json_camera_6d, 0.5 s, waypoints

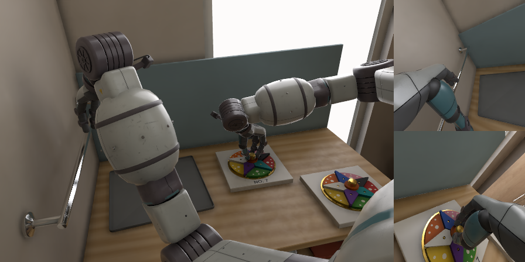R 213 89 1125, 7 86 51, 81 -35 48, 18, tips 24 37 153, 34 75 154, 10 77 155. L -236 4 744, 5 86 50, 74 30 -60, 119, tips 21 14 152, 30 -130 154, 6 -130 154. Base. Camera 723, -5 -86 -50
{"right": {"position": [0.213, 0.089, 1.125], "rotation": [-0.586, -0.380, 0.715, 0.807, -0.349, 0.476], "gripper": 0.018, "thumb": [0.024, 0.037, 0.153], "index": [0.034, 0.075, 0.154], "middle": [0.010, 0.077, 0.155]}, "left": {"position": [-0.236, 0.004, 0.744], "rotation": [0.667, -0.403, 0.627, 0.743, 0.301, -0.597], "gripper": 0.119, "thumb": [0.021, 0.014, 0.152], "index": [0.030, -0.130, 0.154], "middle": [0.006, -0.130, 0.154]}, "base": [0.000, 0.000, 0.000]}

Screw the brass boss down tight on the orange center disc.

{"right": {"position": [0.213, 0.090, 1.123], "rotation": [-0.532, -0.394, 0.750, 0.843, -0.326, 0.427], "gripper": 0.004, "thumb": [0.022, 0.046, 0.151], "index": [0.033, 0.070, 0.153], "middle": [0.009, 0.069, 0.152]}, "left": {"position": [-0.236, 0.004, 0.743], "rotation": [0.667, -0.404, 0.626, 0.743, 0.301, -0.597], "gripper": 0.119, "thumb": [0.021, 0.013, 0.152], "index": [0.030, -0.130, 0.154], "middle": [0.006, -0.130, 0.154]}, "base": [0.000, 0.000, 0.000]}
